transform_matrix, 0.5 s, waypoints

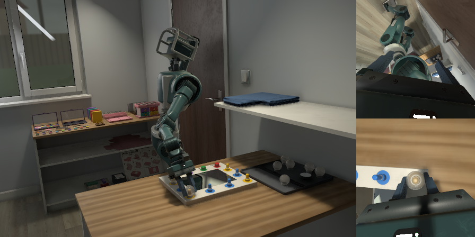R -71 -832 47, 24 -43 -87, -85 -53 3, 42. L 102 366 415, 14 -57 -81, 84 -37 40, 110. Base. Camera -271 -2020 618, 14 97 -21, 99 -16 -6
right matrix: 0.473 -0.848 0.239 -0.071 -0.730 -0.529 -0.432 -0.832 0.493 0.030 -0.869 0.047; gripper: 0.042
left matrix: 0.525 0.840 0.137 0.102 0.736 -0.366 -0.570 0.366 -0.428 0.400 -0.810 0.415; gripper: 0.110
base: 0.000 0.000 0.000

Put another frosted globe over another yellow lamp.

right matrix: 0.469 -0.850 0.240 -0.071 -0.741 -0.527 -0.417 -0.831 0.481 0.017 -0.877 0.042; gripper: 0.030
left matrix: 0.525 0.840 0.138 0.101 0.738 -0.368 -0.566 0.362 -0.425 0.399 -0.813 0.418
